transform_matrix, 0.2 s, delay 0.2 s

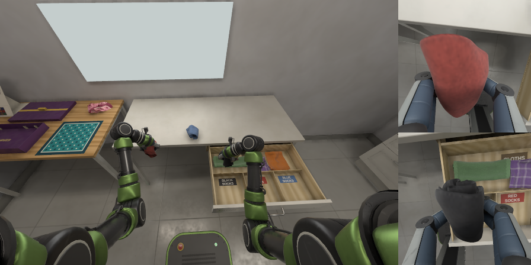R 510 -187 907, 25 0 -97, 0 -100 0, 13, tips 0 -15 144, 12 16 146, -12 15 146. L 588 254 924, 22 0 -97, 0 -100 0, 15, tips 0 15 144, 12 -16 146, -12 -17 146. Base. Head -3 49. Camera 108 -7 1606, 66 -3 -75, -5 -100 0
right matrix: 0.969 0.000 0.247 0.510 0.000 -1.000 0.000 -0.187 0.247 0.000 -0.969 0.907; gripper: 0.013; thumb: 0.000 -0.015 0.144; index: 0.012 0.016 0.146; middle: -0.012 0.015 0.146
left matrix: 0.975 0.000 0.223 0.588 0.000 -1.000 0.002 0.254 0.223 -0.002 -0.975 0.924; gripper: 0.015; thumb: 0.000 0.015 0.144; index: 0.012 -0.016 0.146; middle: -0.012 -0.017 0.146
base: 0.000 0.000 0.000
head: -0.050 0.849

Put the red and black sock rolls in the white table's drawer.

right matrix: 0.969 0.000 0.246 0.512 0.001 -1.000 -0.002 -0.185 0.246 0.002 -0.969 0.907; gripper: 0.000; thumb: 0.000 -0.010 0.143; index: 0.012 0.011 0.145; middle: -0.012 0.012 0.145
left matrix: 0.975 0.000 0.222 0.590 0.000 -1.000 0.000 0.255 0.222 0.000 -0.975 0.922; gripper: 0.001; thumb: 0.000 0.011 0.142; index: 0.012 -0.013 0.145; middle: -0.012 -0.013 0.145
base: -0.013 -0.012 0.002
head: -0.051 0.851
